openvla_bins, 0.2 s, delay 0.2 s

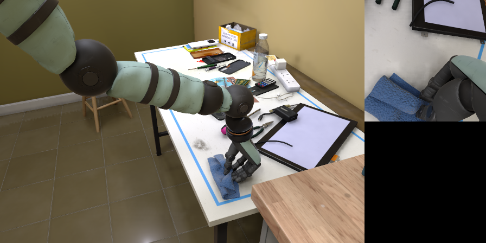R 134 139 789, -42 79 44, 89 26 38, 0, tips 14 39 125, 21 50 125, 5 49 126, -11 47 122, -28 48 110. Camera 586, -6 -82 -57

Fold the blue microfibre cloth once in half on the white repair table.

118 121 121 130 135 120 0 128 128 128 128 128 128 128 128 128 128 128 128 128 128 128
